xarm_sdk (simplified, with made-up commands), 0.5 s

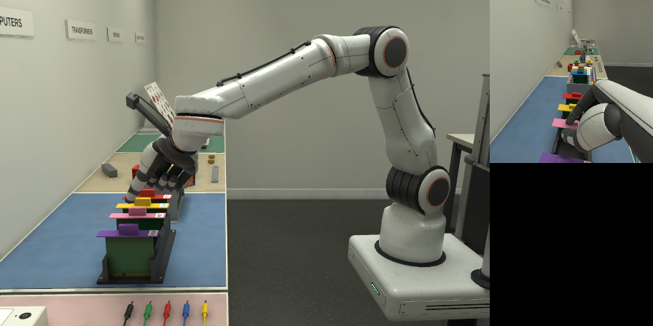R 730 56 185, 59 -11 -80, -16 -99 2, 0, tips 21 51 177, 22 83 179, 9 62 105, -14 57 93, -30 55 85. Camera 566 961 492, -8 -96 -26, -100 8 2
arm.set_servo_cartesian([730.4, 56.3, 184.7, 178.9, -36.5, -8.4])
arm.set_gripper_position(3)
arm.move_thumb(21.4, 50.6, 177.0)
arm.move_index(22.3, 82.5, 178.7)
arm.move_middle(8.8, 62.2, 105.1)
arm.move_ring(-13.8, 57.3, 93.4)
arm.move_little(-30.4, 55.4, 84.7)

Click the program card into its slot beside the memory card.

arm.set_servo_cartesian([732.9, 106.3, 141.2, 180.2, -36.2, -8.7])
arm.set_gripper_position(4)
arm.move_thumb(21.3, 50.7, 177.0)
arm.move_index(22.0, 83.3, 178.6)
arm.move_middle(8.7, 62.3, 105.2)
arm.move_ring(-13.9, 57.3, 93.5)
arm.move_little(-29.5, 55.5, 84.1)
